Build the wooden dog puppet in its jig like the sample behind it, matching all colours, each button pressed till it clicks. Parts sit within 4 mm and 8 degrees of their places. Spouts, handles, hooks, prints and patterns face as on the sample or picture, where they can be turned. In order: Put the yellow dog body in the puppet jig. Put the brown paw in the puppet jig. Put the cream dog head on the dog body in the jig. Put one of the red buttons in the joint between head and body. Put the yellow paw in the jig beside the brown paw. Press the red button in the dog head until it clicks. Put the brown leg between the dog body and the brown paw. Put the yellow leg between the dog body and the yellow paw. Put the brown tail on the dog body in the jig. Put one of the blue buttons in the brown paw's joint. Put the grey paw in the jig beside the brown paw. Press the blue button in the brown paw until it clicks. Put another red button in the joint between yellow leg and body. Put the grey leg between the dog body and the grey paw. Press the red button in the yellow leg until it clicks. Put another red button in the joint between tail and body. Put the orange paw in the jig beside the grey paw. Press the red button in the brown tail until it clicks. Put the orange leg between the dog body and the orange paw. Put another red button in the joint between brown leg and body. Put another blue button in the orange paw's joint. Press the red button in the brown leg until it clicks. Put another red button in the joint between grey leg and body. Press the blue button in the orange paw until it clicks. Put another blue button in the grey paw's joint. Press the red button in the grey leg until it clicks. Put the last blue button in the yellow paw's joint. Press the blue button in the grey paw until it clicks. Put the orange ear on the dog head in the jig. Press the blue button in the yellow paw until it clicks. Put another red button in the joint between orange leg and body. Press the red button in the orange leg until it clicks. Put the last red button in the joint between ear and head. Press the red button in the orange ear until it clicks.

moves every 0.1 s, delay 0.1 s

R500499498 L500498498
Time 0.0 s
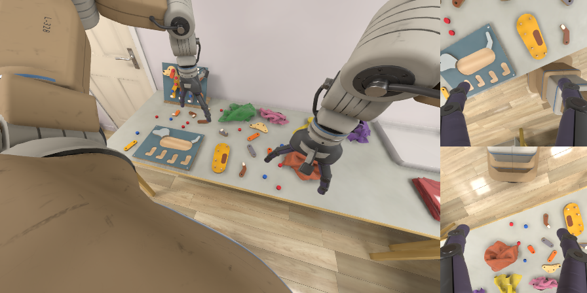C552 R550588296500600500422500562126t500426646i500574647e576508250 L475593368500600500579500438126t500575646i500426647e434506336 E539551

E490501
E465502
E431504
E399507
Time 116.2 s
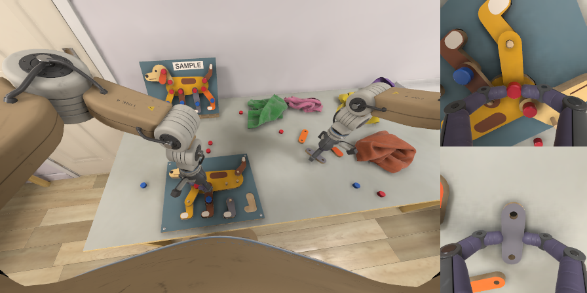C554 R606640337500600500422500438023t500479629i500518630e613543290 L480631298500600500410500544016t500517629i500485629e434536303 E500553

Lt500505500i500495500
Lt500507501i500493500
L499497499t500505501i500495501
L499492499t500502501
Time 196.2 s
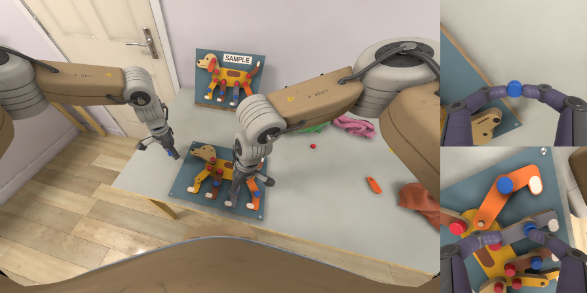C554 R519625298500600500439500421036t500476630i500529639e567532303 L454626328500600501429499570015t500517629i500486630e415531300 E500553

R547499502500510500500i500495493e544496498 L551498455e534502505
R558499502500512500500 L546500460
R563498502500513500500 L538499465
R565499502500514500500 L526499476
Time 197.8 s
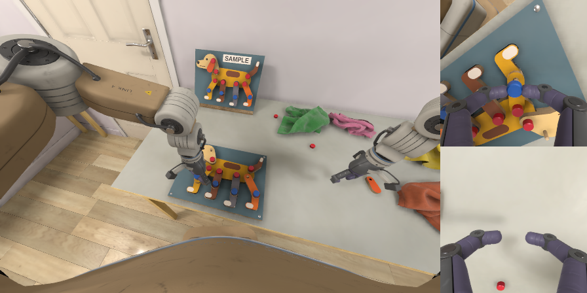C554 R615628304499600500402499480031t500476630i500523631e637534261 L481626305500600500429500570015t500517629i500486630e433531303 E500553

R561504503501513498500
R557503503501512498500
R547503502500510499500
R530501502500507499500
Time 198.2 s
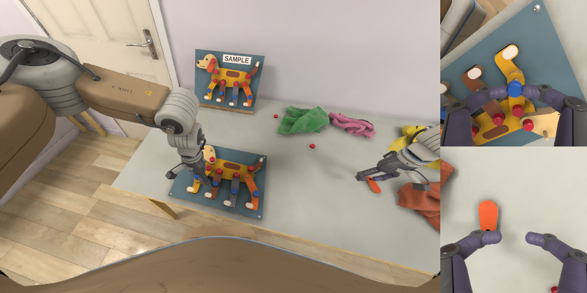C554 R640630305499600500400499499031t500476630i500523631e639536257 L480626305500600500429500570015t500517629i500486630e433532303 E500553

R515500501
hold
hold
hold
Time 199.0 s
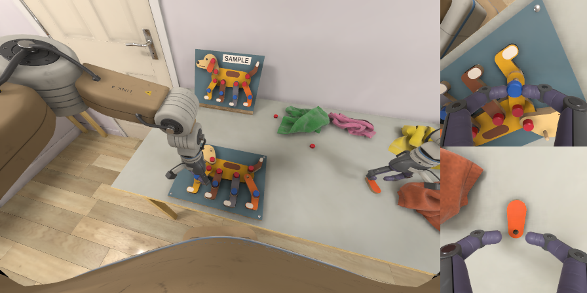C554 R649631306500600500400500505031t500476630i500523631e638537259 L480626305500600500429500570015t500517629i500486630e433532303 E500553

L498499499
hold
hold
R498500498t500497500i500503500 L499501500
R497502498 L500502501t500488494i500521486
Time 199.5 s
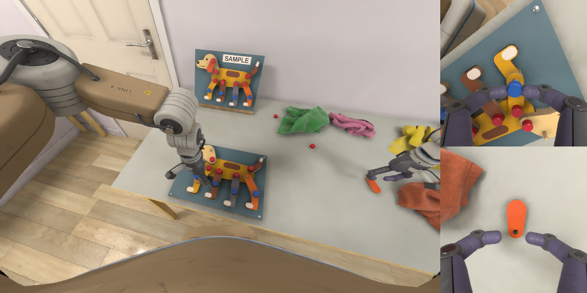C554 R649631306500600500400500505031t500476630i500523631e638537259 L480626305500600500429500570015t500517629i500486630e433532303 E500553

R497507497t500497500 L500504501
R497513497 L499506500
R498516498 L499506499
R499514499 L499503499
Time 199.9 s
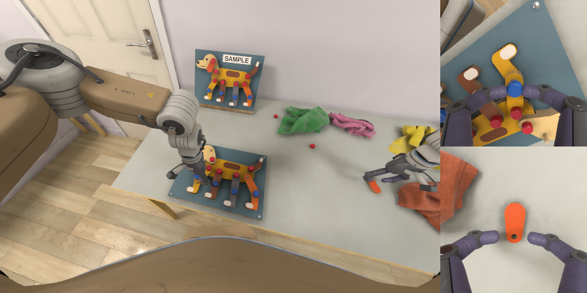C554 R649635306500600500400500505037t500473630i500526631e638538259 L480628306500600500429500570015t500518630i500486630e433533303 E500553

R499510499 L499501499
R499505499
hold
hold
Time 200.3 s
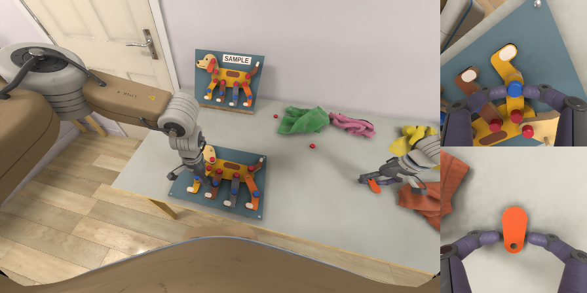C554 R649640306500600500400500505037t500473630i500526630e638540260 L480629306500600500429500570015t500518630i500486630e433534303 E500553

hold
Rt500507500i500495500 L500499499
hold
L500500499
Ri500496501 L500501499
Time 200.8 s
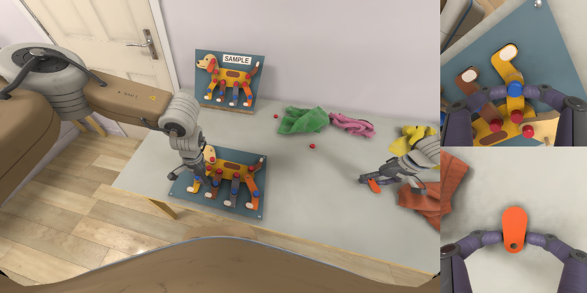C554 R649640306500600500400500505029t500478629i500523630e638540261 L480629306500600500429500570015t500518630i500486630e434534303 E500553

Ri500496501 L499502499
Rt500496501i500499501 L499502499
Rt500502498i500493497 L499502499
Rt500508496i500486493 L499502499
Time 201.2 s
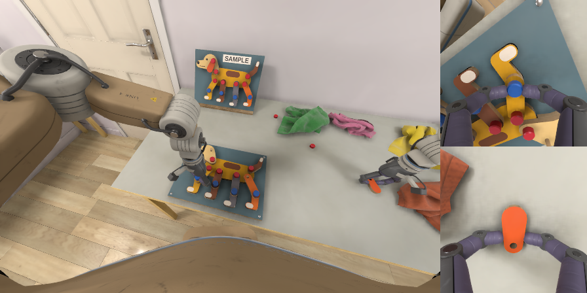C554 R649640306500600500400500505025t500479630i500520630e638540261 L481630306500600500429500570015t500518630i500486630e434535303 E500553

Rt500513493i500480488 L499501499
Rt500511494i500483490
Rt500514494i500480490 L499500499
hold
hold
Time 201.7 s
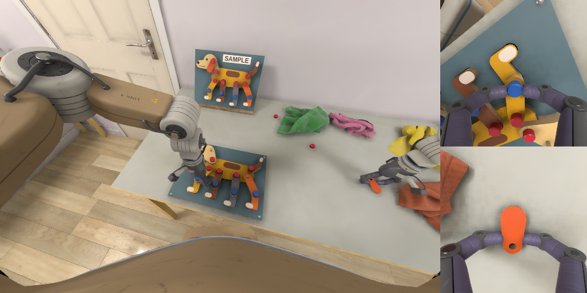C554 R649640306500600500400500505022t500479629i500518629e638540261 L480631306500600500429500570015t500518629i500486630e434535303 E500553

Rt500512494i500481489 L499499499t500493497i500512494
Ri500482490 L499498499t500499500i500501500
Rt500511495i500483491 Lt500502500i500498500
Rt500510496i500484492 Lt500504500i500496500
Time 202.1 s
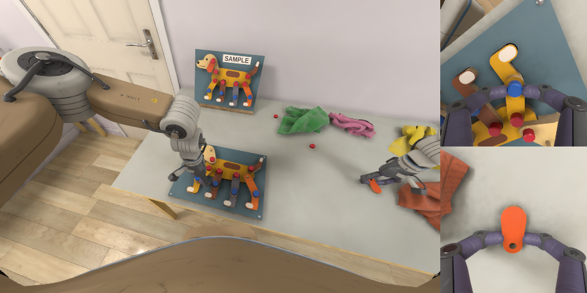C554 R649640306500600500400500505022t500480629i500518630e638540260 L480631306500600500429500570016t500518630i500485631e434535303 E500553

L499498498t500507500i500492499
Rt500509496i500485493 L499496499t500506500i500492500
L499492499t500502500i500495500
L498489500
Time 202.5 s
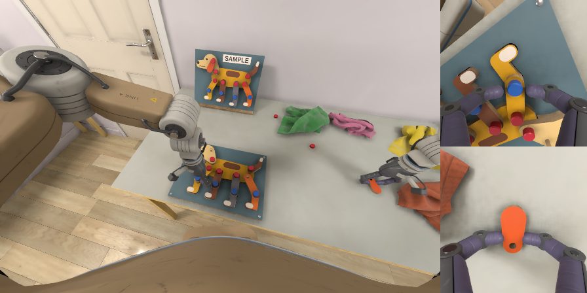C554 R649640306500600500400500505022t500480629i500518630e638540260 L480630306500600500429500570031t500525630i500478630e434535303 E500553

Ri500486493 L493489504
L488492508
L488498508
L491503505
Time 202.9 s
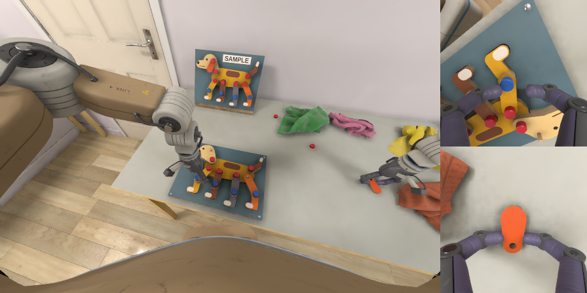C554 R649640306500600500400500505022t500480629i500518630e638540260 L477627308500600500429500570030t500524630i500477630e431532303 E500553

L495507502
L498510500
L498511500
L498512500
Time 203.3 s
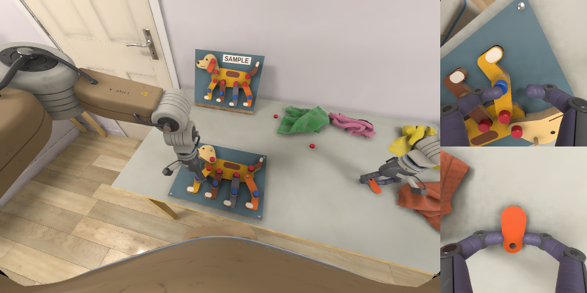C554 R649640306500600500400500505022t500480629i500518630e638540261 L476629309500600499429501570029t500524630i500478627e429534303 E500553

L497512501i500498506
Li500497508
L496510501i500496510
Li500496511
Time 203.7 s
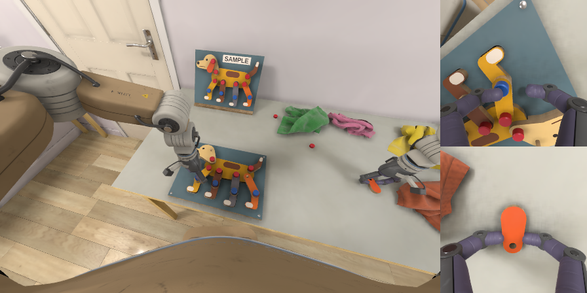C554 R649640306500600500400500505022t500480629i500518630e637541262 L476630309501600499429502570029t500524630i500479623e429535304 E500553

Li500495513
Li500494514
L496508502i500493515
R499496500 L496502503i500492515
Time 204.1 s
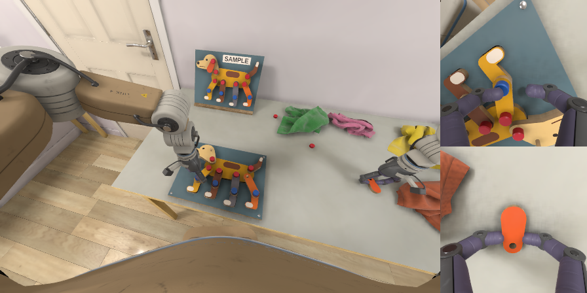C554 R649640306500600500400500505022t500480629i500518630e637541262 L476630310502600499429502570028t500524630i500479625e428535304 E500553

R497492500 L495495503
R491484501500502500500 L496491502502499502500
R481477502500504500500 L497489500
R464473506501507500500 L496490498i500497503
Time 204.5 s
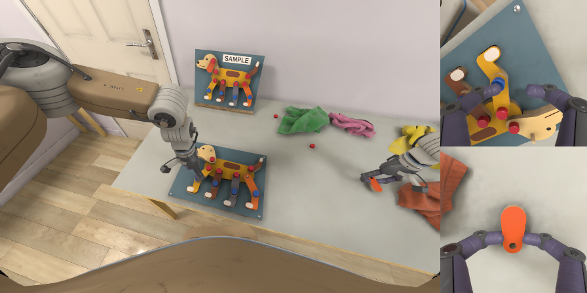C554 R646636306500600500400500507022t500480629i500518630e638539260 L475626310500600499429501570033t500524630i500474637e428532303 E500553

R448472509500510500500 L491490496i500501497
R439475511500512500500 L477488495i500504493e482488497
R434479513500513500500e488490525 L464484493i500504493
R432486513499513501500 L453482491
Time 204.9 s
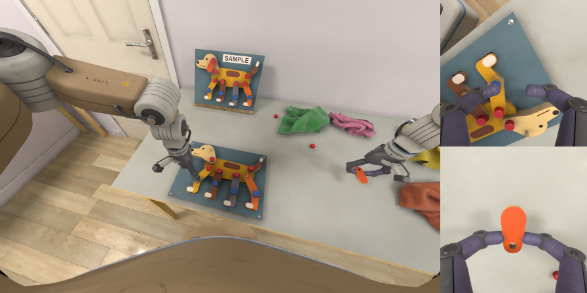C554 R626626310501600501402501521022t500480629i500518630e637536261 L469622309500600500428500570032t500524630i500475634e424529302 E500553

R431493513499513501500 L448481489
R431498512499513501500e472494541 L446482489i500500499
R434499512500513501500e468493541 L448481490e454482476
R433498513500513501500e463496540 L450481490e458480473
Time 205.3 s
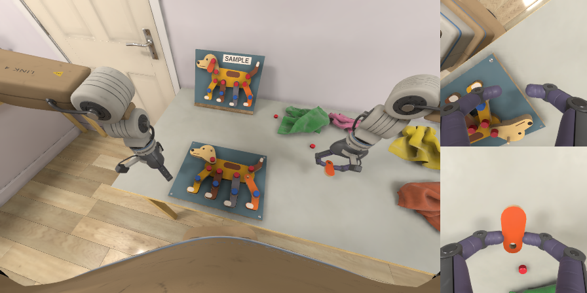C554 R599624316501600500408501538022t500480629i500518630e629533275 L449615305500600501428500570030t500524630i500477631e404523296 E500553

R433499512500514501500e458497539 L457483490e465485474
R433499513500514501500e450494538 L471487493
R434499513501513500500 L484492496
R435499513501513500500 L494496499
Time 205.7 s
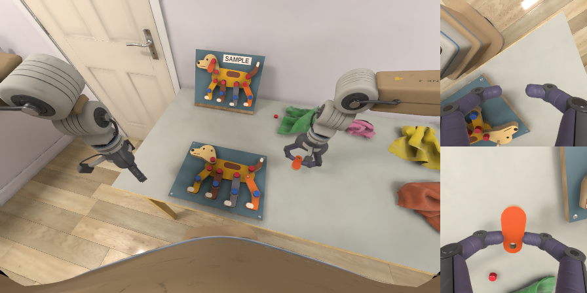C554 R572624321501600500417501555022t500480629i500518630e612531291 L434610302500600501428500570031t500524630i500477631e389517286 E500553

R434499512500513501500e442502524
R435499512500513501500e441498520 L501498499
R436498513501513501500e438499514
R441497512501512501500
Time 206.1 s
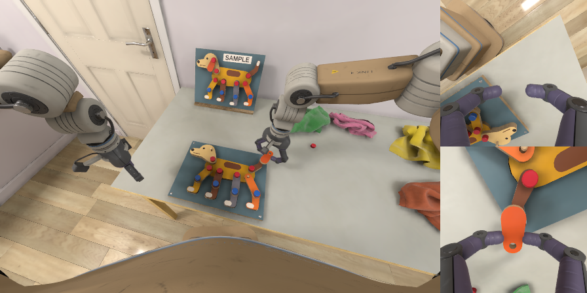C554 R544624327501600500428501570022t500480629i500518630e588530301 L433608301500600500428500570031t500524630i500477631e388516284 E500553

R449499509501510501500
R466500506501506500500
R482499503501503500500
hold
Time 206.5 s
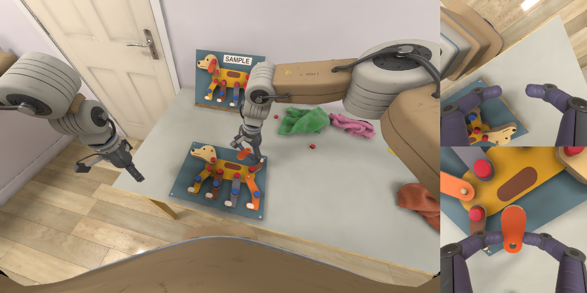C554 R526624331501600500437500578022t500480629i500518630e568533303 L434609301500600500428500570031t500524630i500477631e389517285 E500553

R500498499500501501500
hold
R501499499
hold
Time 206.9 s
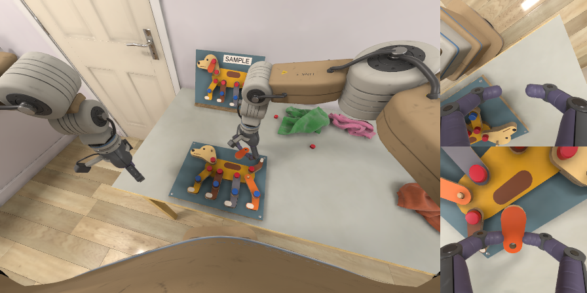C554 R525624331500600500438500579022t500480629i500518630e566533303 L433609301500600500428500570031t500524630i500477631e389516285 E500553

hold
hold
L502498499
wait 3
B500501505
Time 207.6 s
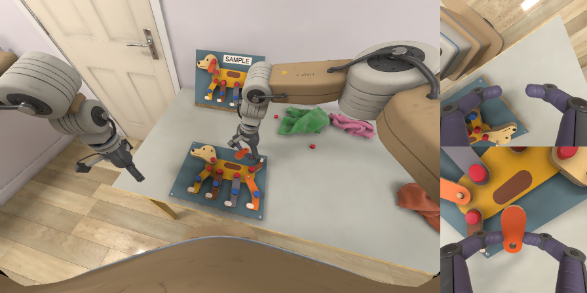C554 R525624331500600500438500579022t500480629i500518630e566533303 L434609302500600500428500570031t500524630i500477631e389516285 E500553

B502505519
B504511537
B505515552
B506517558
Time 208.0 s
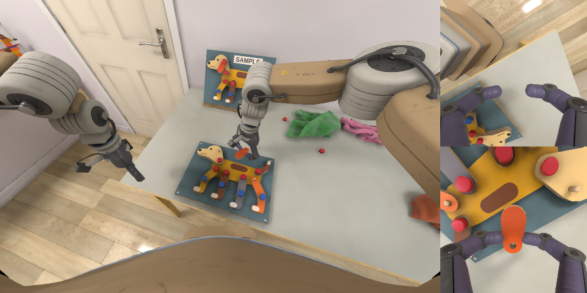C554 R524624331500600500438500579022t500480629i500518630e567533302 L433609302500600500428500570031t500524630i500477631e390516286 E500553

B506517559
B505514549
B503509532
hold
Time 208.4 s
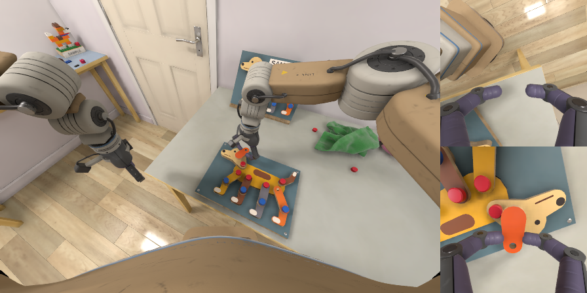C554 R525624331500600500438500579022t500480629i500518630e568533302 L434609301500600500428500570031t500524630i500477631e391516286 E500553

hold
hold
hold
hold
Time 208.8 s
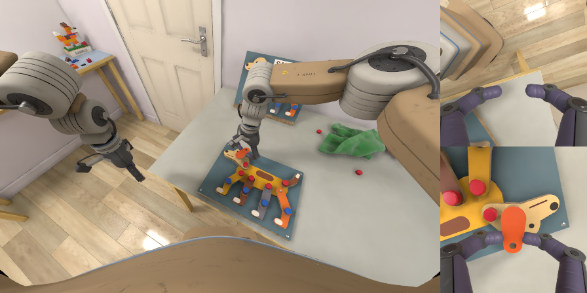C554 R525624331500600500438500579022t500480629i500518630e566533303 L434609302500600500428500570031t500524630i500477631e389516285 E500553

R501500498
R503501497499499501500
R504504498 L502498499
R502505498
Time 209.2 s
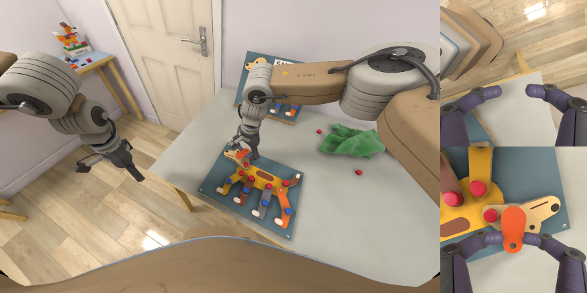C554 R525625330499600499438500578022t500480629i500518630e567534303 L434609302500600500428500570031t500524630i500477631e389516285 E500553

R501504499
R500503498
hold
hold
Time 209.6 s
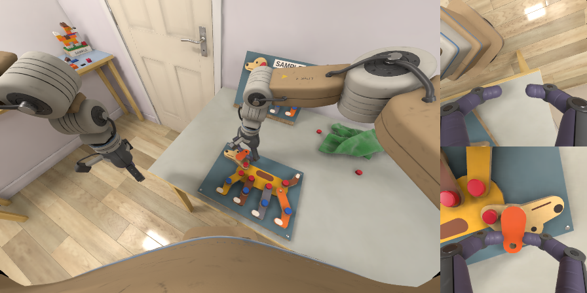C554 R525627330499600499438500578022t500480629i500518630e566535303 L434609302500600500428500570031t500524630i500477631e389516285 E500553

hold
R502499499
R503500499
R503501499
R502502499
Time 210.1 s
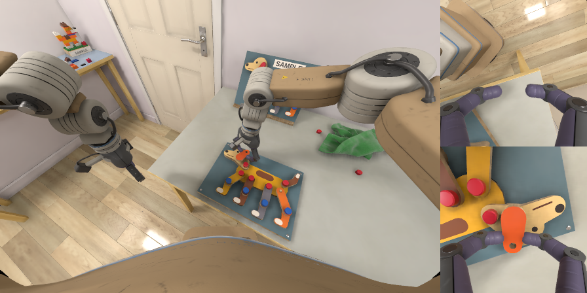C554 R526628330499600499438500578022t500480629i500518630e567535303 L434609302500600500428500570031t500524630i500477631e389516285 E500553

R501503499
R501503499
R501503499
R501503499
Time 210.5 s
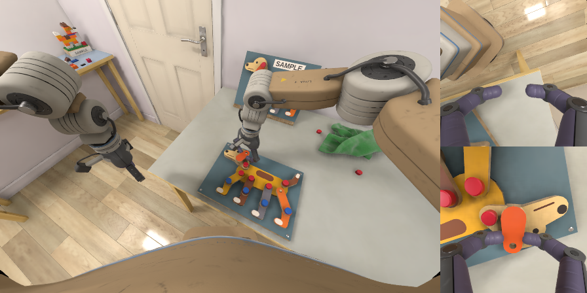C554 R526629331499600499438500578022t500480629i500518630e567536303 L434609302500600500428500570031t500524630i500477631e389516285 E500553

R501503498
R501503498
R501503499
R501504499
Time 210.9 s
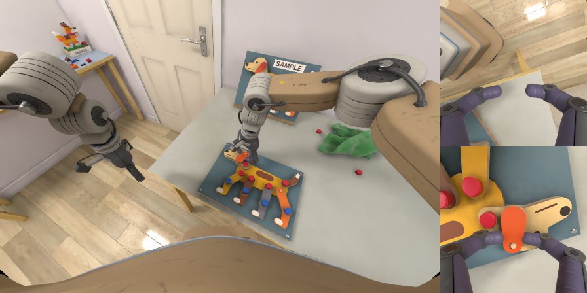C554 R526631330499600499438500578022t500480629i500518630e566538303 L434609302500600500428500570031t500524630i500477631e389516285 E500553

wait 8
Rt500506497i500490496
Rt500501499i500497499
Rt500498500i500501500
Rt500496500i500504500
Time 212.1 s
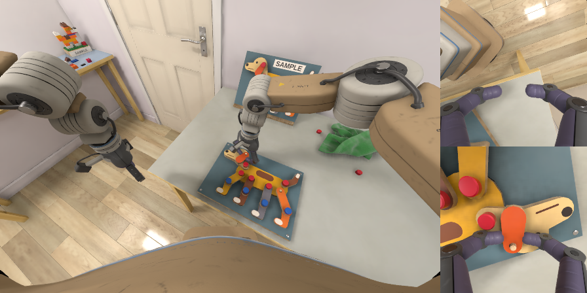C554 R526632331499600499438500578022t500479629i500518630e566539303 L434609302500600500428500570031t500524630i500477631e389516285 E500553

Rt500496500i500504500
hold
Ri500503500
hold
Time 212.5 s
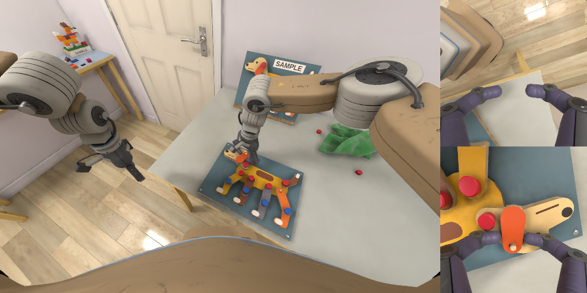C554 R526632330499600499438500578030t500475629i500522630e566539303 L434609302500600500428500570031t500524630i500477631e389516285 E500553

Rt500499500
Ri500502501
hold
R500498499
hold
R501498499t500501500
R502496499i500500501
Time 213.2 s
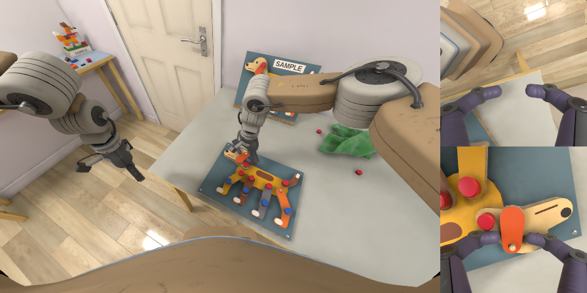C554 R525632331499600499438500578033t500474629i500524630e566538303 L434609302500600500428500570031t500524630i500477631e389516285 E500553

R501491499i500499500
R503486498i500500499
R510483497t500500501i500501500
R522484496i500501500
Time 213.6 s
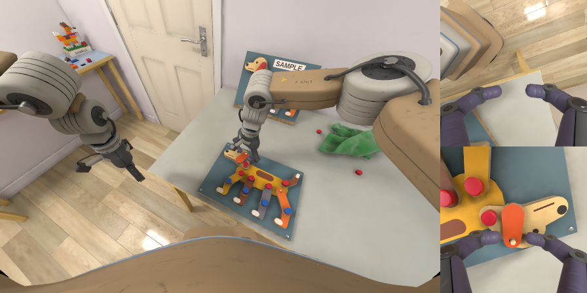C554 R526628330499600499438500578032t500475629i500523630e567537303 L434609302500600500428500570031t500524630i500477631e389516285 E500553

R538489495
R552495493500500500500
R559499492
R564499491e553495487
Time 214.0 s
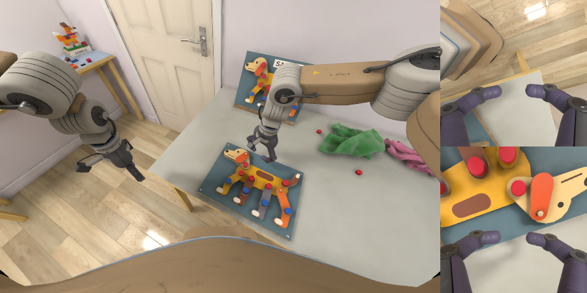C554 R542625329499600500438500578033t500475630i500524630e581533303 L434609302500600500428500570031t500524630i500477631e389516285 E500553

R564499491e551494484
R564499491e548496480
R563500491500500499500e544498478
R563499492
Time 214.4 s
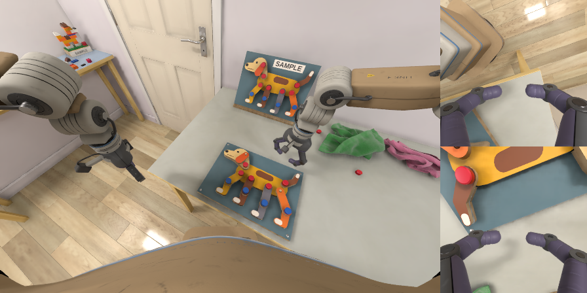C554 R568625326499600500438500578033t500475630i500524630e603532296 L434609302500600500428500570031t500524630i500477631e388516285 E500553

R563498492
R561499491
R563499491
R563499492500499499500
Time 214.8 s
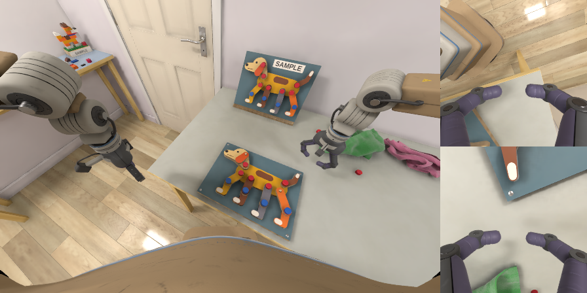C554 R594625323499600500437500578033t500475630i500524630e620531285 L434609302500600500428500570031t500524630i500477631e388516285 E500553

R561498492e520498477
R562499492e516498480
R561500492
R559503493501500499500
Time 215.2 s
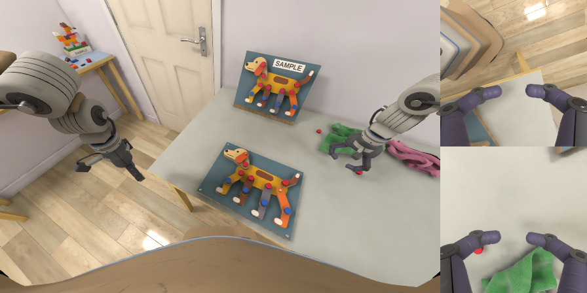C554 R620625320499600500437500578033t500475630i500524630e630531274 L434609302500600500428500570031t500524630i500477631e388516285 E500553

R554510493
R547514494
R530512495
R515507497e499512502
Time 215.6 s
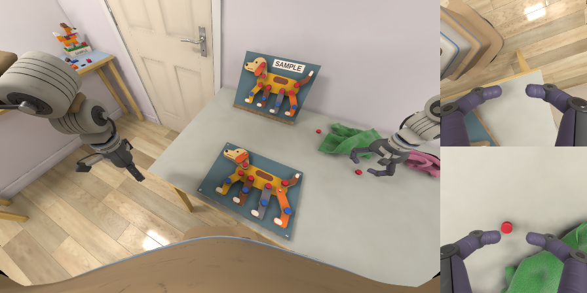C554 R642630318499600500437500578033t500475630i500524630e633534270 L434609302500600500428500570031t500524630i500477631e388516285 E500553

R504502499e499507503
hold
hold
hold
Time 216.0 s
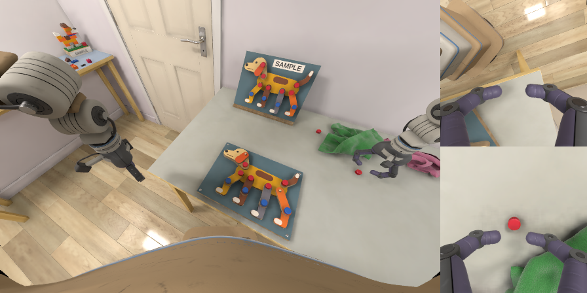C554 R644632318500600500437500577033t500475630i500524630e633537270 L433609302500600500428500570031t500524630i500477631e388517285 E500553

hold
R498498499
R497498499
R497497499
hold
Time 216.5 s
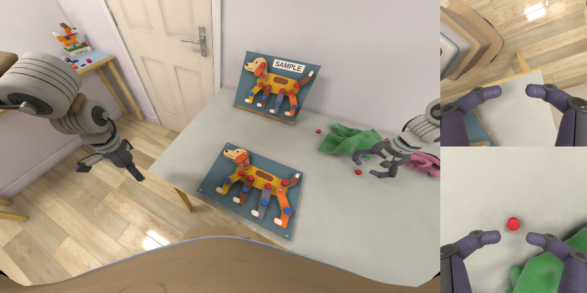C554 R643632318500600500437500578033t500475630i500524630e633537270 L434609302500600500428500570031t500524630i500477631e388516285 E500553

R498498498
hold
hold
R499499499500501500500
R498502498500503500500
